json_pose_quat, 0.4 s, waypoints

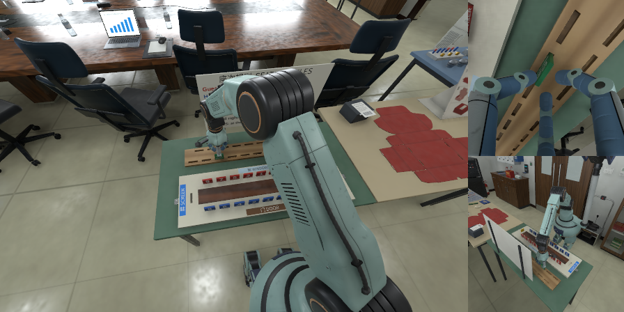R 513 245 60, -3 0 -100, 100 9 -3, 27, tips 0 -22 146, 19 11 146, -19 11 146. Base. Camera 43 205 719, 55 -4 -83, -7 -100 0
{"arm": {"position": [0.513, 0.245, 0.060], "rotation": [0.008, -0.675, -0.738, 0.010], "gripper": 0.027, "thumb": [0.000, -0.022, 0.146], "index": [0.019, 0.011, 0.146], "middle": [-0.019, 0.011, 0.146]}, "base": [0.000, 0.000, 0.000]}

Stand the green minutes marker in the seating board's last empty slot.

{"arm": {"position": [0.513, 0.245, 0.058], "rotation": [0.006, -0.675, -0.738, 0.007], "gripper": 0.028}}
